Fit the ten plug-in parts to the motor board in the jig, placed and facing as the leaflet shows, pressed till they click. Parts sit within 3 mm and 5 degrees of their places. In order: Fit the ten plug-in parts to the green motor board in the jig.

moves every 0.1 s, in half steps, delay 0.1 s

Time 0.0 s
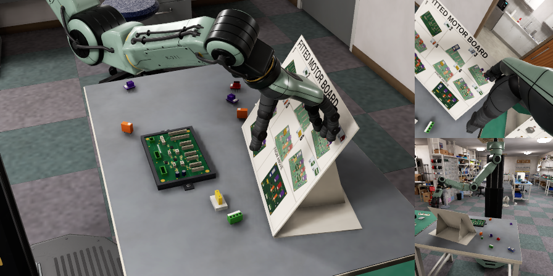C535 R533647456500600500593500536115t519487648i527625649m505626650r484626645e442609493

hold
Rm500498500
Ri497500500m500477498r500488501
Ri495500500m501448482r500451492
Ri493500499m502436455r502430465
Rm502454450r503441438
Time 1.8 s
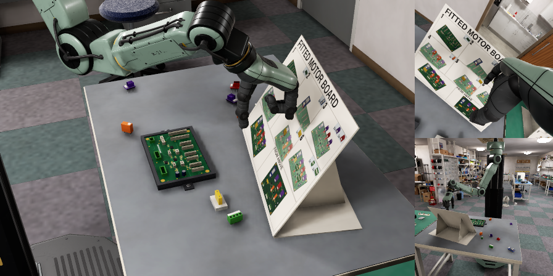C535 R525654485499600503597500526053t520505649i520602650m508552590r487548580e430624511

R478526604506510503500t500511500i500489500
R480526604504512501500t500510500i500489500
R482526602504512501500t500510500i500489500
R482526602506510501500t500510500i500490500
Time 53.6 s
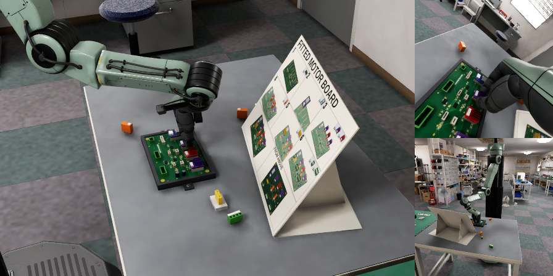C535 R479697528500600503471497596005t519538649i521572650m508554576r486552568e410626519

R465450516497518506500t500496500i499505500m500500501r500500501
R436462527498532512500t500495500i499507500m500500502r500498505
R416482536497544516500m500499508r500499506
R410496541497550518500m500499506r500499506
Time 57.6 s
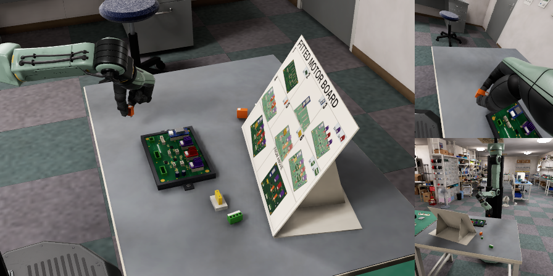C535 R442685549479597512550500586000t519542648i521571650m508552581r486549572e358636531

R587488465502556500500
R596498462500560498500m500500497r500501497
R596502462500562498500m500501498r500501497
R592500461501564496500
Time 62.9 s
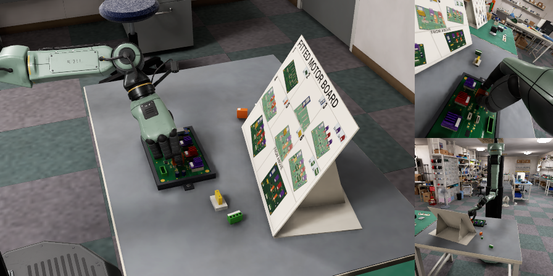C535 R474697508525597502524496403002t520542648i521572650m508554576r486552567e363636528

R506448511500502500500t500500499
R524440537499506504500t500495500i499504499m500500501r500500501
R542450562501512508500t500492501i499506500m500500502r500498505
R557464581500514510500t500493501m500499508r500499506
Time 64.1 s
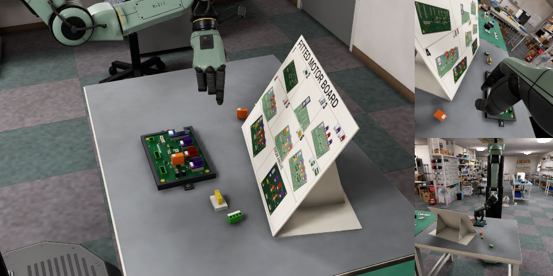C535 R503677551507600498497498400013t520534648i520579650m508552589r487548579e413624548

R540484562503510509500
R537486555503510507500
R532488546503508505500
R526490535504506503500
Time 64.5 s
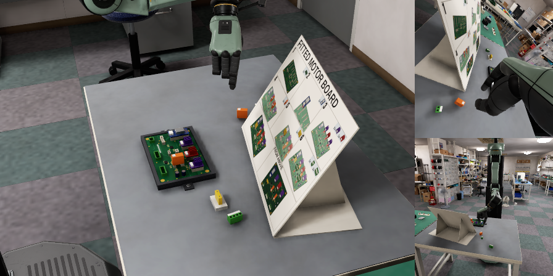C535 R511674564501600499489499401013t520534648i520579650m508552589r486548580e431609558

R515494521
hold
R500500500500500500500
hold
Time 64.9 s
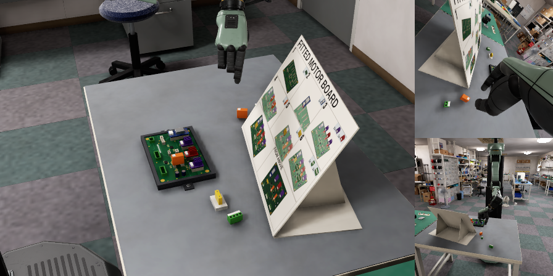C535 R514673568500600500487500401013t520534648i520579650m508552589r486548580e437602562

hold
hold
R500506500e500508500
R500522500e500522500
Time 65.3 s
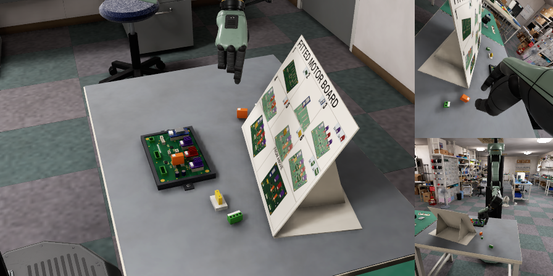C535 R514673568500600500487500401013t520534648i520579650m508552589r486548580e437601562

R500538500e500536500
R500548500e502540500
R500552500e502538500
R500546500e502538500
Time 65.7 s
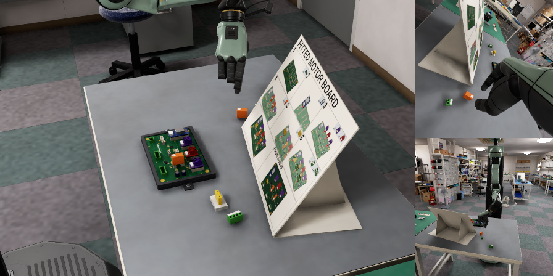C535 R514682568500600500487500401013t520534648i520579650m508552589r486548580e437608562

R500538500e500540500
R500534500e500540498
R500530500e498542498
Re498532498
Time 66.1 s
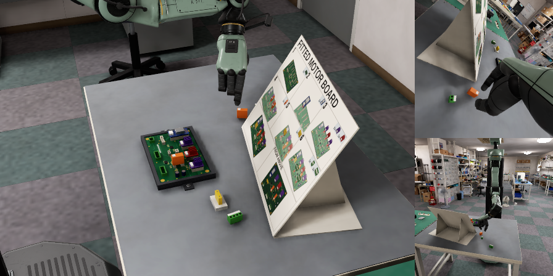C535 R514691568500600500487500401013t520534648i520579650m508552589r486548580e438616563

hold
hold
hold
hold
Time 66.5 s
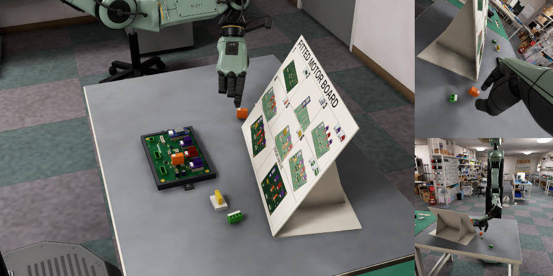C535 R514692568500600500487500401013t520534648i520579650m508552589r486548580e437620562

R508508487i500498500
R514514476t500502500i500497499
R512522478t500509498i501490497m500500498r500501498
R506526487502498500500t500499500i500499500m500500501r500501500
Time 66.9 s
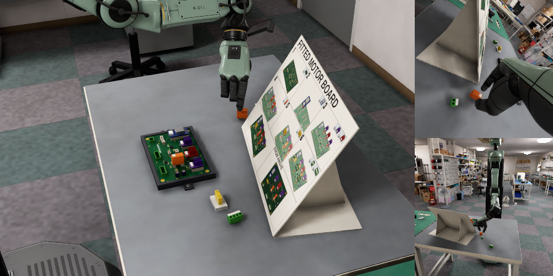C535 R516694565500600500487500401011t520535648i521577650m508552589r486548580e439619561

R503526494t500504499i501495499m500500499r500500499
R500522498500500500500t501509498i502490498m500500497r500500496
R500512500t500498501i500503501m500500501r500499501
Ri498507502
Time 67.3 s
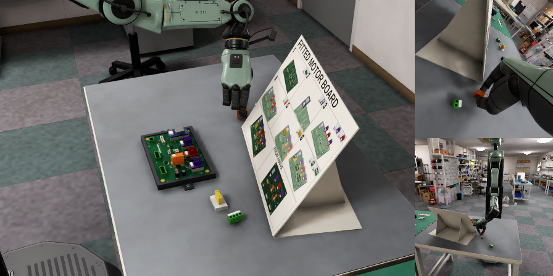C535 R516699564500600500487500401001t520540647i522570648m508552586r486549577e441617561

Rt499494502i498509502r500500503
Ri499503500
Rt500499500
Rt500505500i500496500
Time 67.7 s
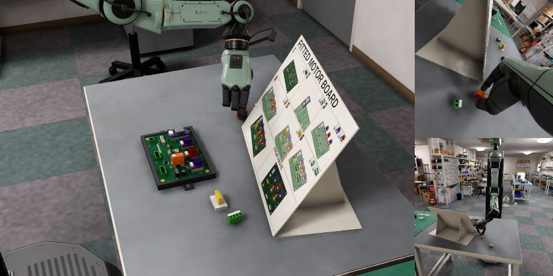C535 R517700564500600501487501401012t519534649i521578650m508552590r486548580e441617561

R500502500t500507499i500496500
R500506500t500506500i501495500
Rt500505500i501494500
Rt500504500
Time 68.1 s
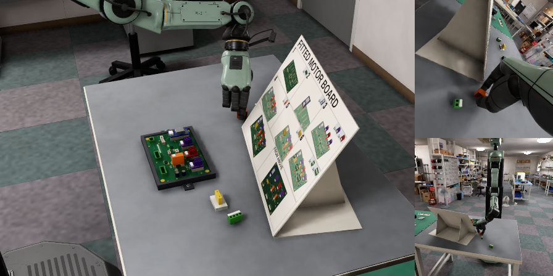C535 R516700564500600501487500401003t519540649i521573650m508552590r486548580e441617561

Rt500501500i500499500
Rt500504498i500496498m500500499r500500499
Rt501508497i501492497m500500496r500500496
Rt501509497i501491497
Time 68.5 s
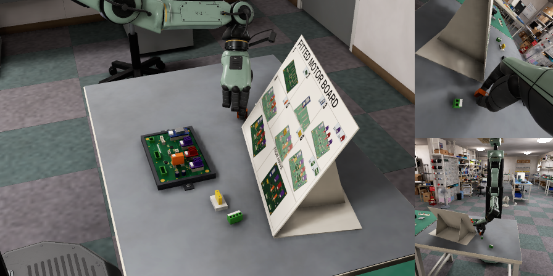C535 R516700564500600501487501401001t519541649i521571650m508552589r486549579e441617561

R500498500m500500496r500500496
R500486500m500500496r500500497
R500470500r500500497
R500452500m500500496r500501497
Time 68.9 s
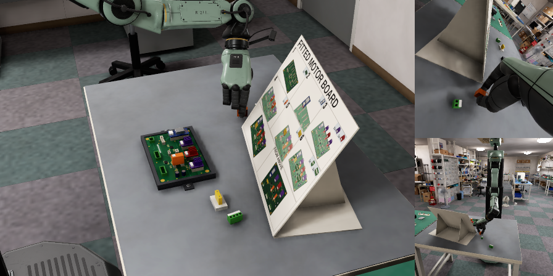C535 R517698564500600501487501401000t519542648i521570650m508552584r487549574e441617561

R497440495500498500500
R491442482498494500500m500500496r500501497
R481454470498490502500
R474466461496486501500m500500497r500501497
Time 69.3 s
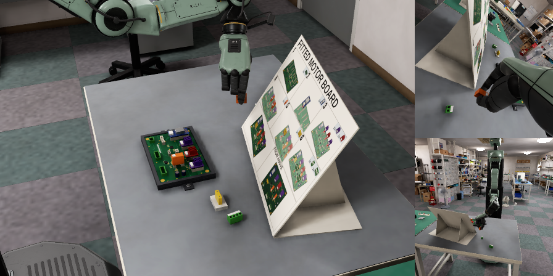C535 R515686561500600500491500400000t519542648i521570650m508553579r486550571e436624559

R466484449496482499500m500501497
R460496440496478499500
R449500434494478501500r500501499
R441502433494480501500
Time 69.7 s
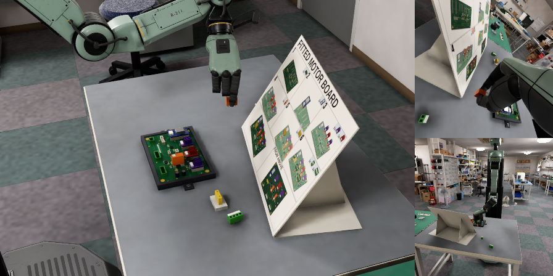C535 R507682550501600498505498400001t519542648i521570650m508554576r486551568e424636551

R431504431496482499500
R424502434496486499500
R420502435496488499500
R419502439496490499500
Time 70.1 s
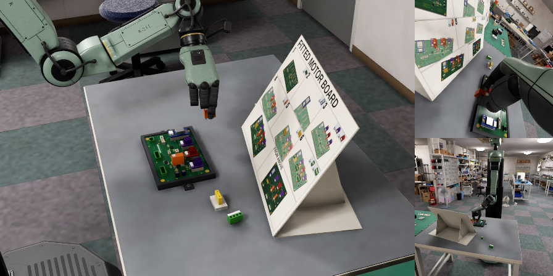C535 R492682536502600496517495402001t519542648i521570650m508554576r486551568e405647542

R419504443498492502500
R420510445498492502500
R437526454498494500500
R459544470498496500500
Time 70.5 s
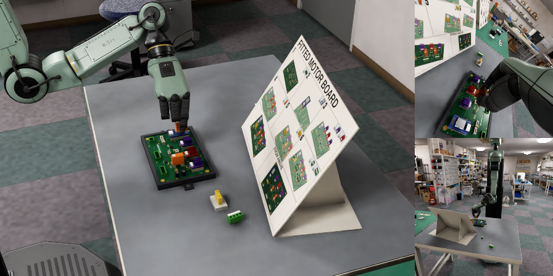C535 R474684523503600495524494403001t519542648i521570650m508554576r486551568e385654534

R478550486
R493542495498500502500
R500526500
R500510500
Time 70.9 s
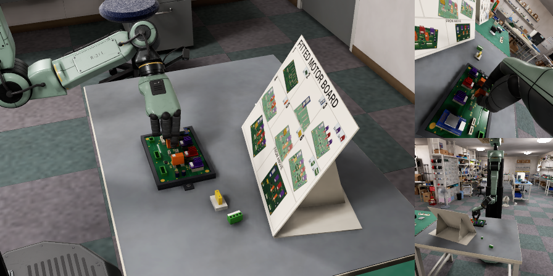C535 R470693520502600494526494404001t519542648i521570650m508554576r486551568e375655531

hold
hold
R500500500
R500502500500502498500
